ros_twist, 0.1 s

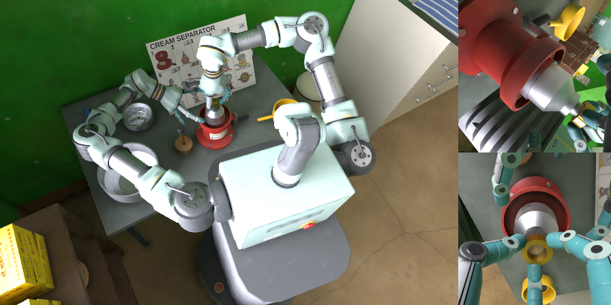R 441 46 212, 1 -1 -100, 82 -57 1, 29, tips 0 -19 146, 20 12 146, -22 13 146. L 469 94 145, -39 -77 -50, 66 -61 43, 142, tips 0 82 147, 97 -56 128, -58 -34 147. Base. Camera -196 236 1055, 45 -18 -88, -33 -94 3

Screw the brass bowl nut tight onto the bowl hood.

right_twist: {linear: {x: 0.000, y: 0.000, z: 0.000}, angular: {x: 0.00, y: 0.00, z: 0.00}}
right_gripper: {position: 0.014}
right_thumb: {thumb_x: 0.000, thumb_y: 0.000, thumb_z: 0.000}
right_index: {index_x: 0.010, index_y: 0.001, index_z: 0.006}
right_middle: {middle_x: 0.000, middle_y: 0.000, middle_z: 0.000}
left_twist: {linear: {x: -0.040, y: -0.075, z: -0.051}, angular: {x: 0.00, y: 0.00, z: 0.00}}
left_gripper: {position: 0.142}
left_thumb: {thumb_x: 0.000, thumb_y: 0.000, thumb_z: 0.000}
left_index: {index_x: 0.000, index_y: 0.000, index_z: 0.000}
left_middle: {middle_x: 0.000, middle_y: 0.000, middle_z: 0.000}
cmd_vel: {linear: {x: 0.000, y: 0.000}, angular: {z: 0.00}}
